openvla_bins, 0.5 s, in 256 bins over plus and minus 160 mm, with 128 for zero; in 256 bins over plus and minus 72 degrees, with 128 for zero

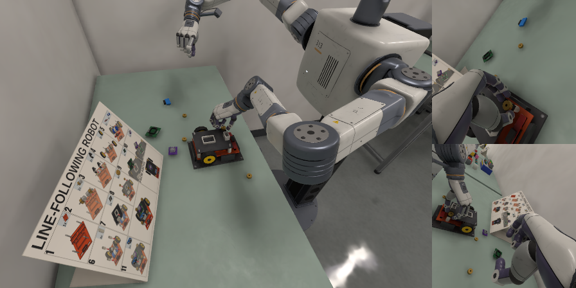R -100 -346 860, -8 89 46, -10 45 -89, 27, tips 17 18 106, 16 76 107, 6 44 74, -10 40 66, -22 39 59. L 29 -70 844, -4 67 74, 96 22 -15, 25, tips 15 -27 124, 24 -67 125, 7 -67 125, -10 -41 66, -21 -40 59. Base. Camera 657, 4 -68 -73

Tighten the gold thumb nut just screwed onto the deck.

128 128 128 128 128 128 72 128 128 128 128 128 128 128 128 128 128 128 128 128 128 128 128 128 127 131 86 84 67 128 128 128 128 128 128 128 128 128 128 128 128 128 128 128 128 128 128
